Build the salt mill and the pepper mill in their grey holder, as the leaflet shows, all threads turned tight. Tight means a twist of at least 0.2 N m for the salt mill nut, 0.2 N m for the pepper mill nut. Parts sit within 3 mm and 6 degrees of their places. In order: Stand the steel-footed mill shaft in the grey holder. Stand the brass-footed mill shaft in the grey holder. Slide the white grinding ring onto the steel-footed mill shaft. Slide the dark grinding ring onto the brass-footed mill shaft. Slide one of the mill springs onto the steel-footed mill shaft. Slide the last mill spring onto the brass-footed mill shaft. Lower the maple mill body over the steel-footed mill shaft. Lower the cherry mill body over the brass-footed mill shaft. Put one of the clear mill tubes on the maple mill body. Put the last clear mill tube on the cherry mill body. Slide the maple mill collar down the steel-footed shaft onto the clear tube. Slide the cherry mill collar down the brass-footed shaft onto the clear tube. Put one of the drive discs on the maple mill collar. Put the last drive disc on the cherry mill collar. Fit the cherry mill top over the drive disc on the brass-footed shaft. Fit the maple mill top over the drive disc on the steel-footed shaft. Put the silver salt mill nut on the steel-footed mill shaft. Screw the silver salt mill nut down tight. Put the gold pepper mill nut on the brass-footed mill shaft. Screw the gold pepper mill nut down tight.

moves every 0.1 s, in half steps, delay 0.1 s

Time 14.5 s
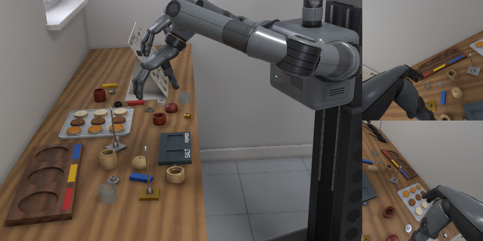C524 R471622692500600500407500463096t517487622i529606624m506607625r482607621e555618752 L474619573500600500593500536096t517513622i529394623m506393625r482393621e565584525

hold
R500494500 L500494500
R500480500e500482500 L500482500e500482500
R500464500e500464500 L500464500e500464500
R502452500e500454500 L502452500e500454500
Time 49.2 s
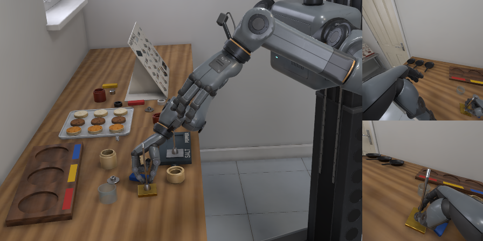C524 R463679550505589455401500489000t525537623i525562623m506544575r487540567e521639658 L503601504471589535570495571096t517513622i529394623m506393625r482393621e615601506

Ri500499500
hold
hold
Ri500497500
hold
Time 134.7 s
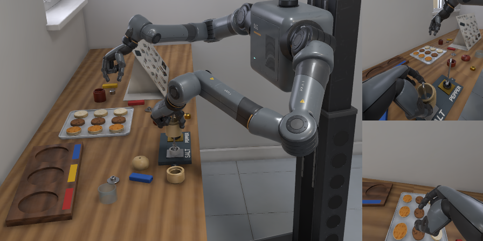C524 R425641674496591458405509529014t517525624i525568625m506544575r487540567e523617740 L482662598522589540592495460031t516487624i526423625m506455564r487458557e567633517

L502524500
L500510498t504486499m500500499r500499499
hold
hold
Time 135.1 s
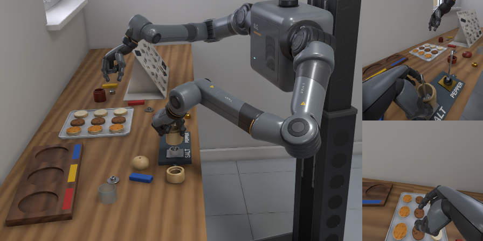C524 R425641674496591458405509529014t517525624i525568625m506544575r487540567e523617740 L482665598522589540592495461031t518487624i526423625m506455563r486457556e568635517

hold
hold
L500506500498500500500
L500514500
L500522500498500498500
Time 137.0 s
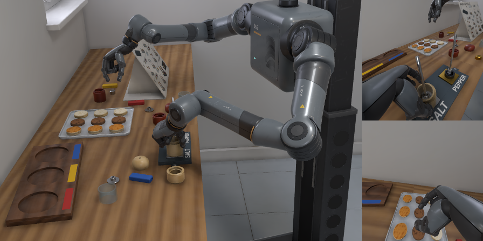C524 R425641674496591458405509529014t517525624i525568625m506544575r487540567e523617740 L482676598523590538592494461031t517487624i526423625m506455563r486457556e569638519

hold
L500502500
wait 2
R497504510500508500500t500495500i501506500 L500504500t501493499i499507499
R493510525500516500500t500489500i501511500 Lt499500500i500501500
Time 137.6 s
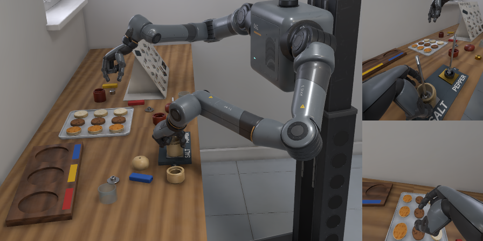C524 R425642675495591458405509531016t517524624i525569625m506544575r487540567e524617740 L482676598523590538592494461031t517487623i526423625m506455563r486457556e569638519

R488516541500526500500t500484500i501515500 Lt500501500i500499500
R486520554500534502500t500485500i501514500 Lt500501500i500498500
R484524560500538502500 Lt500502500i500498500
R482524560500540502500 L500498500t500503500i500497500
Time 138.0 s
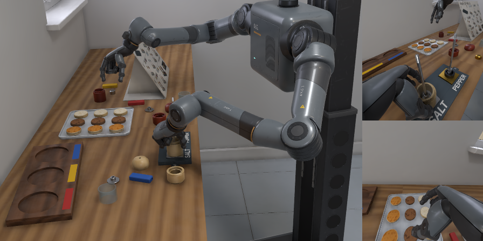C524 R422646686485590460415509552041t517507624i527586625m506544575r487540567e526619741 L482676598523590538592493461035t517489623i527420625m506455563r486457556e569638519

R482524560502540502500i500502500 L498492496t501507500i501492500m500501504r500502504
R484524558502538502500t500499500 L493484489m500500506r500503506
R484524558502538502500 L485476473t500503500m500499507r500502507
R482524558500540502500 L477468456498498500500m500500506r500501506
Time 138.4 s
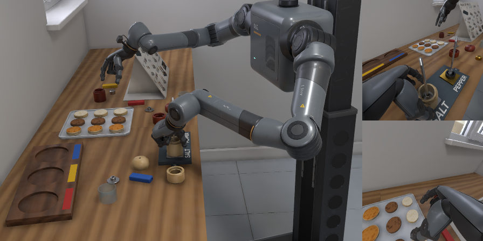C524 R418651699473590467434507575044t517505624i527587625m506544575r487540567e527622740 L481673595523590538592494461044t517495623i527413625m506455569r487460562e568636518

R482524558500540502500e491508491 L476466440500490500500m500501505r500500504
R482524558502540502500 L478466426500482500500m500501504r500500503
R484522558502538502500 L485466417500474500500
R484524558502538502500 L491466410500466500500
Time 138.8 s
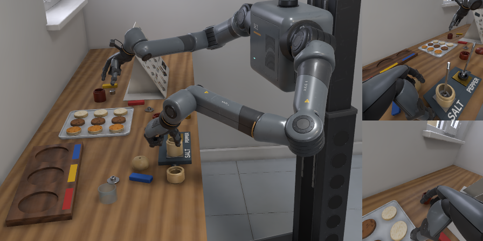C524 R413656712463590477458507591044t517505624i527587625m506544575r487540567e524625737 L476666580518590540596493472044t517495623i527413625m506456574r487460566e571630513

R484524558502540502500 L495468410500462500500
R482522556500540502500 L497468412500464502500
R482524556500540502500 L494468408500464502500
R482524556502538502500 L493468410500462500500e536470482
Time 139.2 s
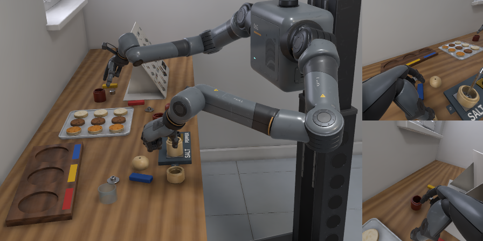C524 R409661726457589489487506599044t517505624i527588625m506544575r487540567e520628732 L474659560505590544600494500044t517495623i527413625m506456575r487460567e581625509

R482524556502538502500 L493468410502462500500
R484524554500536502500 L495466410500462500500
R486522540500528500500 L495468410500462500500
R492520523502518500500 L495468412500464500500
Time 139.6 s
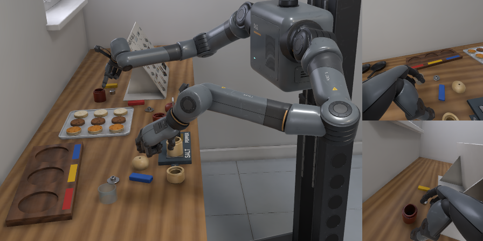C524 R405666737455589500512506599044t517505624i527588625m506544575r487540567e513629726 L472652541492589544596494528044t517495623i527412625m506456575r487460567e588620506

R497514510 L495468410500464502500
R498508504e498496502 L495468410500464502500
L495468414500464500500
R500500500 L496470422500466500500
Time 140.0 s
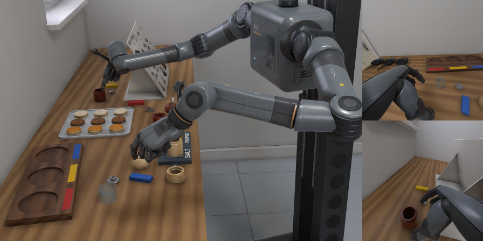C524 R405668739455589503516505599044t517505624i527588625m506544575r487540567e512628725 L471645521480589541585494553044t517495623i527412625m506456575r487460567e591617505

L496478442498476500500
L496488464498484500500
L498494482
L499498494500498500500
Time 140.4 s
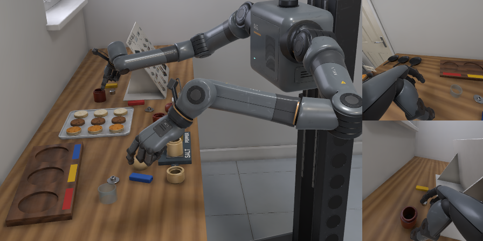C524 R405668739455589503516505599044t517505624i527588625m506544575r487540567e512628725 L470641512475589537577495564044t517495623i527412625m506456575r487460567e591615505

hold
L500500502
hold
hold
R492504503
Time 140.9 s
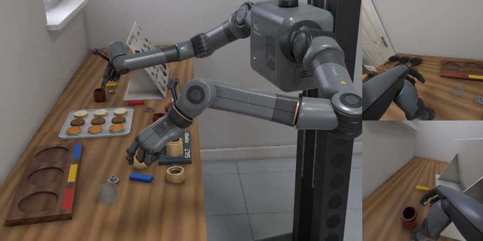C524 R405668739455589503516505599044t517505624i527588625m506544575r487540567e512628725 L470641512475589538577495564044t517495623i527412625m506456575r487460567e591615505

R481510506
R471516507
R467522510498500500500
R473524509
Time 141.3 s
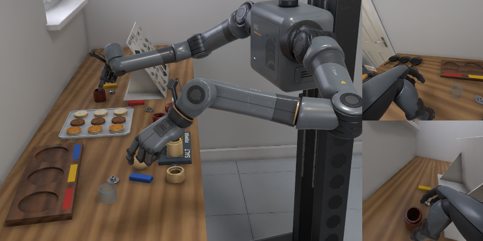C524 R399672740455589502516506599044t517505624i527588625m506544575r487540567e507628720 L470641512475589538577495564044t517495623i527412625m506456575r487460567e591615505

R484526504
R494528503
R498526500
R500522500
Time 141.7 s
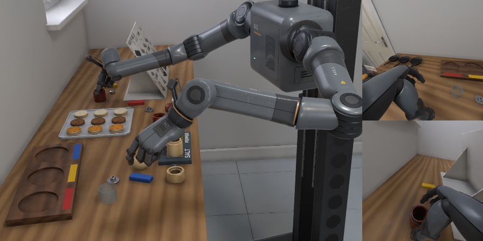C524 R397677741455589502516506599044t517505624i527588625m506544575r487540567e505628716 L470641512475589538577495564044t517495623i527412625m506456575r487460567e591615505

R500514500
R500506500
hold
R500500500
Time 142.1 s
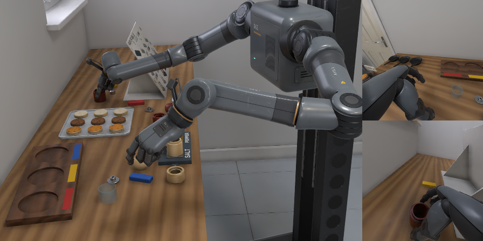C524 R396679741455589502516506599044t517505624i527588625m506544575r487540567e505629716 L470641512475589538577495564044t517495623i527412625m506456575r487460567e591615505

hold
Rt500501500i500497500
Rt500503500i499495500
hold
Rt500503500i499495500
Rt500503500i499495500
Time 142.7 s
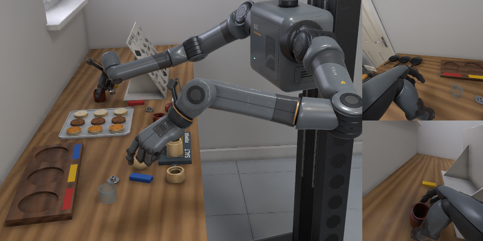C524 R396679741455589502516506599040t517507624i527583625m506544575r487540567e505629715 L470641512475589538577495564044t517495623i527412625m506456575r487460567e591615505

hold
Rt500502500i499495500
Rt500503500i499495500
Ri499495500
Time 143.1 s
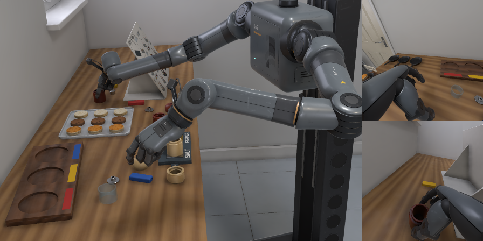C524 R396679741455589502516506599035t517510624i526578625m506544575r487540567e505629716 L470641512475589538577495564044t517495623i527412625m506456575r487460567e591615505

Rt500502500i500497500
Rt501507500i500493499m500500498r500500498
Rt501512499i499488497m500500497r500500497
Rt501513499i499488497m500500497
Rt501515498i499486497m500500497r500500497
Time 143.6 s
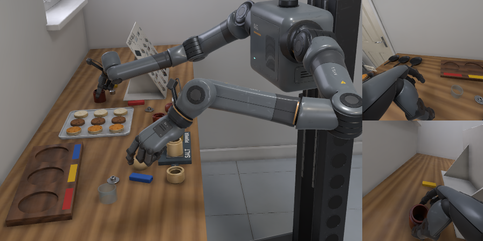C524 R396679741455589502516506599032t516511624i526575625m506544572r487540564e505629716 L470641512475589538577495564044t517495623i527412625m506456575r487460567e591615505

Rm500500497r500500497
Rt502514499m500500497r500500497
Rm500500497r500500497
hold
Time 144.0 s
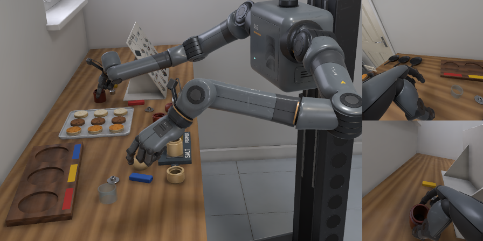C524 R396679741455589502516506599032t515511623i526575625m506544568r487541561e505629716 L470641512475589538577495564044t517495623i527412625m506456575r487460567e591615505

R500496500m500500497r500501497
R500490500
R502478496500498500500t503514499m500500497r500501498
R505470489500494500500
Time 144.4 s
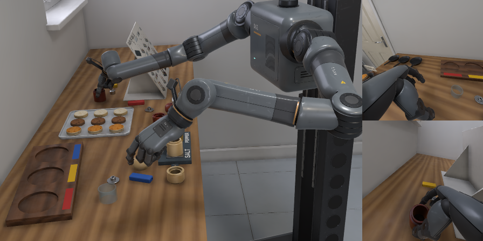C524 R396677741455589501515506599032t516511623i526575625m506544565r487542558e505628716 L470641512475589538577495564044t517495623i527412625m506456575r487460567e591615505

R514466478500484500500
R520468464500474500500m500501499r500501499
R525472453500466500500e543498550
R524472445500462502500
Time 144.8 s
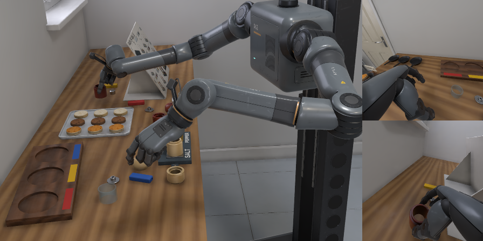C524 R400671733455589494498506600032t516511624i526575625m506545564r486543556e513629725 L470641512475589538577495564044t517495623i527412625m506456575r487460567e591615505

R526474443500460500500
R526476443500460500500
R524476443498462500500
R526476443498462500500e529484531
